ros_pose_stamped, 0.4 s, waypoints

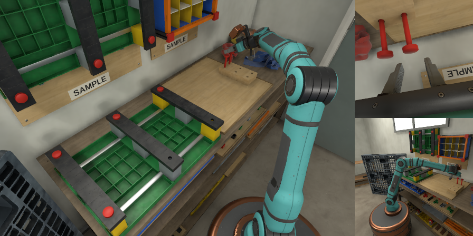R 785 -533 168, 81 9 -58, -11 99 0, 43. Camera 88 510 788, 53 -48 -70, -67 -74 1
pose: {position: {x: 0.7848, y: -0.5328, z: 0.1680}, orientation: {x: -0.049, y: 0.888, z: 0.026, w: 0.456}}
gripper: {position: 0.0425}

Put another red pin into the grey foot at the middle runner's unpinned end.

pose: {position: {x: 0.7856, y: -0.5328, z: 0.1435}, orientation: {x: -0.049, y: 0.888, z: 0.026, w: 0.456}}
